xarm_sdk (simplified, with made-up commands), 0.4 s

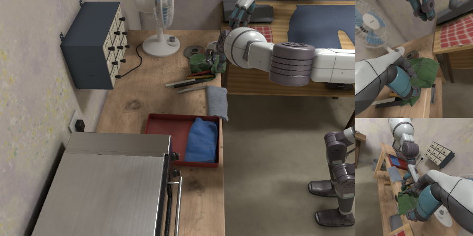R 642 -402 1003, 16 19 -97, 62 74 25, 64, tips 21 16 153, 30 100 154, 6 100 154. L 754 -250 877, 1 -4 -100, -56 83 -4, 28, tips 22 -32 153, 29 -79 155, 6 -82 154. Base. Camera 791 1004 1855, 9 -67 -74, -100 -9 -4
right.set_servo_cartesian([641.6, -402.4, 1002.7, 165.5, -0.2, 140.0])
right.set_gripper_position(459)
right.move_thumb(21.3, 15.6, 153.0)
right.move_index(30.1, 100.3, 154.5)
right.move_middle(5.6, 100.4, 154.2)
left.set_servo_cartesian([753.7, -249.9, 876.7, -177.6, -0.6, -146.0])
left.set_gripper_position(204)
left.move_thumb(21.7, -31.6, 153.4)
left.move_index(29.5, -78.7, 155.1)
left.move_middle(5.6, -82.2, 154.4)
base.move(0.0, 0.0, 0.0)

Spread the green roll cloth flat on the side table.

right.set_gripper_position(458)
right.move_thumb(21.4, 16.3, 153.1)
right.move_index(30.1, 100.5, 154.2)
right.move_middle(5.7, 100.8, 154.1)
left.set_servo_cartesian([753.6, -249.9, 876.7, -177.6, -0.6, -146.0])
left.set_gripper_position(87)
left.move_thumb(21.7, -39.3, 153.4)
left.move_index(29.5, -67.3, 154.2)
left.move_middle(5.6, -74.0, 154.4)
base.move(0.2, -0.1, 0.0)
